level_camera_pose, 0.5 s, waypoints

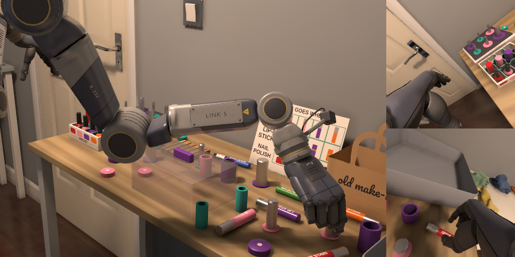R 261 459 769, 19 98 8, 42 -1 -91, 17, tips 15 24 124, 15 69 125, 6 44 74, -10 40 66, -22 39 59. L -492 346 1491, 0 100 0, -70 0 -72, 96, tips 15 12 123, 21 -106 124, 4 -106 125, -13 -107 122, -28 -104 102. Base. Camera 539, 1 33 94, 100 -2 0
R565615442519598508542499409017t500500500i500500500m500500500r500500500l500500500 L377587623500600500430500428096t500500500i500500500m500500500r500500500l500500500 B500500500

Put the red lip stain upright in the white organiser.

R574626444519598508543499410017
